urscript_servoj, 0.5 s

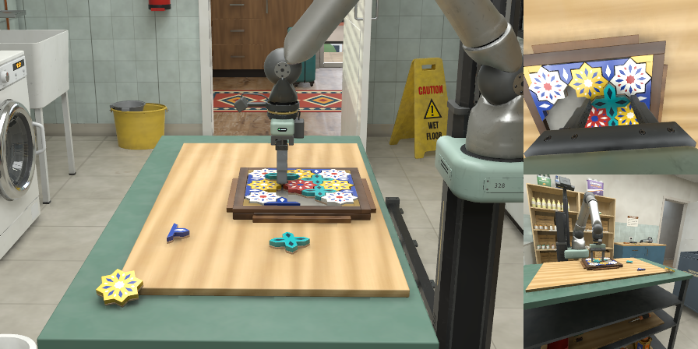R joints 69 33 -15 110 13 38 -2, 120 -478 58, 0 -1 -100, -100 0 0, 71. Torso joints 511. Camera 1588 -478 529, -95 -3 -31, -3 100 -1
servoj([1.1998, 0.5734, -0.2578, 1.9261, 0.2301, 0.6635, -0.0266])
rq_move(89)
set_torso([0.511])

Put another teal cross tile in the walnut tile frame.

servoj([1.2015, 0.5794, -0.2558, 1.9269, 0.2324, 0.6563, -0.0288])
rq_move(55)
